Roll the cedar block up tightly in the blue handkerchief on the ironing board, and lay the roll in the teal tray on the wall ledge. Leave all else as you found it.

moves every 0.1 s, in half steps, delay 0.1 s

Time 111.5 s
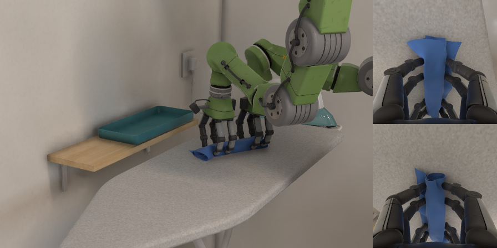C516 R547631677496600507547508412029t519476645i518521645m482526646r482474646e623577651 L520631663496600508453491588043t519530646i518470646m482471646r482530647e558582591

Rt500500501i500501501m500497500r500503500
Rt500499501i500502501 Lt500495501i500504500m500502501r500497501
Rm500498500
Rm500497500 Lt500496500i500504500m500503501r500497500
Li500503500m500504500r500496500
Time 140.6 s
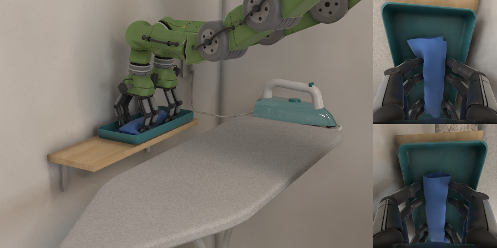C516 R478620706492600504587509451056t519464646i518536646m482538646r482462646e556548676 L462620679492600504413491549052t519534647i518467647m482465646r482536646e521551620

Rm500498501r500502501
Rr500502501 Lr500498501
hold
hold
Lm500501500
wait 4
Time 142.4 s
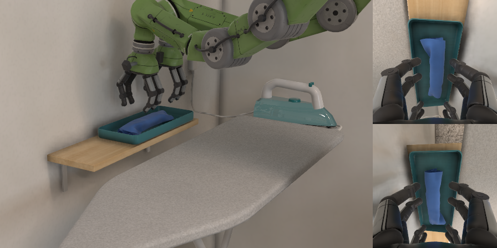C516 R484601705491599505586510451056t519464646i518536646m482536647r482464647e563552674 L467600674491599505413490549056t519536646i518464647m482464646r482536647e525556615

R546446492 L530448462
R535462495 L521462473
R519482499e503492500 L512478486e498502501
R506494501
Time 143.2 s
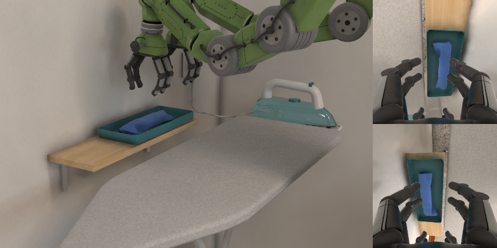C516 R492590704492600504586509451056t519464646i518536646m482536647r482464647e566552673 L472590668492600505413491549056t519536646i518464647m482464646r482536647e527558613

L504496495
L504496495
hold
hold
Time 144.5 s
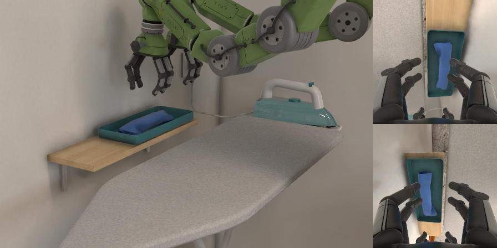C516 R493590703492600504587509451056t519464646i518536646m482536647r482464647e566552673 L472590667492600505413491549056t519536646i518464647m482464646r482536647e527558613

R503498498
hold
hold
L503498498
done
